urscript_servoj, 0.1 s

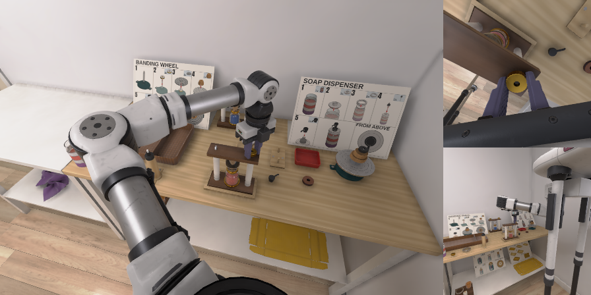R joints -57 101 88 105 78 89 -93, 725 30 192, -2 0 -100, 71 -71 -1, 27. Torso joints 665. Base. Head 13 44. Camera 250 19 661, 70 17 -69, 23 -97 0
servoj([-0.9914, 1.7618, 1.5390, 1.8320, 1.3632, 1.5602, -1.6254])
rq_move(192)
set_torso([0.665])
set_base([0.000, 0.000, 0.0000])
set_head([0.2326, 0.7676])

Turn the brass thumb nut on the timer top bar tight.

servoj([-0.9900, 1.7350, 1.5184, 1.8332, 1.3876, 1.5842, -1.1448])
rq_move(200)
set_base([0.000, 0.000, -0.0003])
set_head([0.2313, 0.7678])
